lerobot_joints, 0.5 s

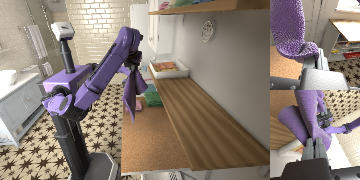R joints 107 38 122 72 -3 -135 -151, 490 -149 1416, -7 66 -75, -97 13 21, 7. L joints 68 59 110 119 129 52 100, 411 17 1173, -13 -96 -25, -99 14 -1, 7. Torso joints 836. Base. Camera 597 -817 1647, -12 87 -47, 99 12 -3
{"right_j1.pos": 107.1, "right_j2.pos": 38.5, "right_j3.pos": 122.0, "right_j4.pos": 71.5, "right_j5.pos": -2.8, "right_j6.pos": -135.0, "right_j7.pos": -150.8, "right_grip.pos": 7, "left_j1.pos": 68.0, "left_j2.pos": 59.3, "left_j3.pos": 109.9, "left_j4.pos": 119.1, "left_j5.pos": 129.2, "left_j6.pos": 52.4, "left_j7.pos": 99.9, "left_grip.pos": 8, "t1.pos": 836.0, "forward.pos": 0.0, "left.pos": 0.0, "turn_left.pos": 0.0}

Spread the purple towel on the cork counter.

{"right_j1.pos": 104.3, "right_j2.pos": 45.2, "right_j3.pos": 118.4, "right_j4.pos": 80.7, "right_j5.pos": -8.5, "right_j6.pos": -122.1, "right_j7.pos": -138.0, "right_grip.pos": 7, "left_j1.pos": 80.2, "left_j2.pos": 64.7, "left_j3.pos": 110.2, "left_j4.pos": 122.1, "left_j5.pos": 122.7, "left_j6.pos": 59.5, "left_j7.pos": 111.9, "left_grip.pos": 5, "t1.pos": 836.0, "forward.pos": 0.1, "left.pos": 0.0, "turn_left.pos": 0.0}
